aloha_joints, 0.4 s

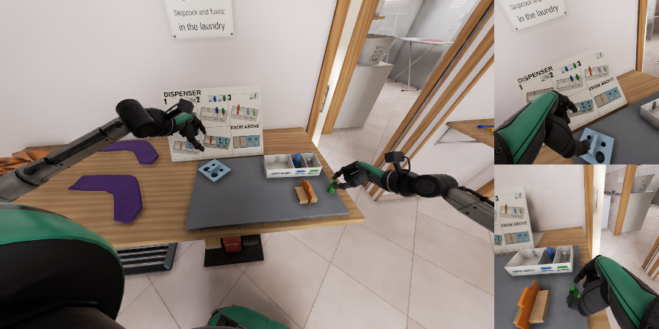R joints 58 52 -66 93 83 -34 38, 568 -107 66, -7 66 -75, 99 10 0, 14, tips 15 26 124, 15 68 126, 6 43 74, -10 40 66, -21 39 60. L joints -10 73 19 127 48 -58 64, 496 345 184, 33 -24 -91, -89 -39 -22, 39, tips 15 -9 124, 15 -84 126, 6 -44 74, -10 -40 66, -22 -39 60. Torso joints 286. Base. Head 21 38. Camera 117 31 487, 69 28 -67, 36 -93 -3
[-0.175, 1.275, 0.340, 2.212, 0.834, -1.018, 1.125, 0.41, 0.015, -0.009, 0.124, 0.015, -0.084, 0.126, 0.006, -0.044, 0.074, -0.010, -0.040, 0.066, -0.022, -0.039, 0.060, 1.016, 0.907, -1.145, 1.631, 1.441, -0.590, 0.667, 0.15, 0.015, 0.026, 0.124, 0.015, 0.068, 0.126, 0.006, 0.043, 0.074, -0.010, 0.040, 0.066, -0.021, 0.039, 0.060, 0.286, 0.000, 0.000, 0.000, 0.365, 0.658]

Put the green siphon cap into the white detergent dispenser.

[-0.175, 1.275, 0.340, 2.212, 0.834, -1.018, 1.125, 0.41, 0.015, -0.010, 0.124, 0.015, -0.083, 0.126, 0.006, -0.044, 0.074, -0.010, -0.040, 0.066, -0.021, -0.039, 0.060, 1.016, 0.908, -1.145, 1.632, 1.440, -0.590, 0.668, 0.02, 0.015, 0.034, 0.124, 0.016, 0.058, 0.126, 0.006, 0.043, 0.074, -0.010, 0.040, 0.066, -0.021, 0.039, 0.059, 0.286, 0.000, 0.000, 0.000, 0.364, 0.658]
